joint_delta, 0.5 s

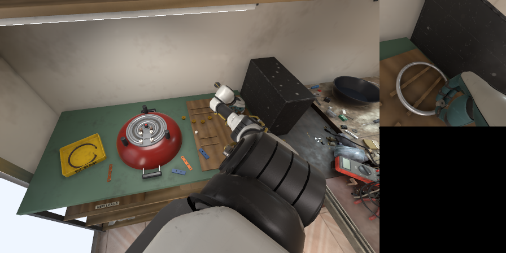R joints 10 47 46 6 -69 101, 260 -762 43, 2 -8 -100, -45 -89 7, 5, tips 15 37 123, 23 58 125, 6 56 125, -10 43 56, -22 42 51. Torso joints 455. Base. Head -51 51. Camera 40 -66 732, 40 -49 -78, -78 -63 0

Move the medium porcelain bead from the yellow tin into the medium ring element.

R358519637462527684495t500511496i499495498m500494497r500500500l500500500 B500500500
